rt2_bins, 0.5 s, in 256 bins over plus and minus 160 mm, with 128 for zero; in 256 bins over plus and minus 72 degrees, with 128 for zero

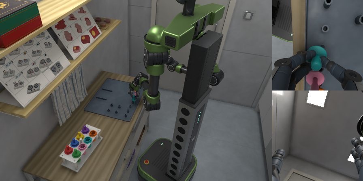R 303 -223 1351, 19 -1 98, -98 1 19, 126, tips 0 -75 146, 12 74 147, -12 74 147. L 406 12 853, 0 0 -100, 94 33 0, 2, tips 0 11 145, 12 -12 147, -12 -5 146. Base. Camera -518 1155 2122, 48 -61 -63, -78 -63 1

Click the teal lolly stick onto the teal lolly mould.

0 128 128 128 128 128 128 0 128 128 128 128 128 128 128 128 128 127 130 156 128 128 128 254 128 128 128 128 128 128 128 128 128 128 128 128
